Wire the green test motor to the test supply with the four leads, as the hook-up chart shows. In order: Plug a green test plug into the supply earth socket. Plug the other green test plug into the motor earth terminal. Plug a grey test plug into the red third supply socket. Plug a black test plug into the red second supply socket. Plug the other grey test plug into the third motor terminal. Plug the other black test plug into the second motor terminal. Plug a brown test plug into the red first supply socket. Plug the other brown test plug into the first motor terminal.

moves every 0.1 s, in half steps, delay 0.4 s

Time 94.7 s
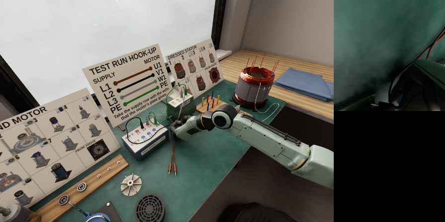C541 R501627379461530587438561451000t524547628i524575630m508552590r486549580e604590288

R510498492500506500500m500500496r500500497
R515498489500508500500t500501499i500498499m500500496r500500497
R519496488500514500500m500500496r500500497
R525494487500520500500m500501497r500501497
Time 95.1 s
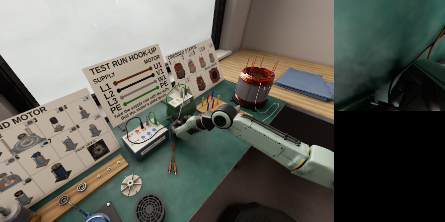C541 R501627379462531587438561451000t523547628i524573630m508552587r486549577e604590288

R533492486500522500500t500501500
R540490486500522500500r500501499
R538490487500522500500
R531492491500522500500
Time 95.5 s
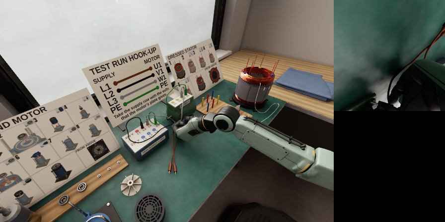C541 R504626378466531589435561455000t523547628i524573630m508552583r486549574e607590286

R518496497502514499500
hold
R500500500
hold
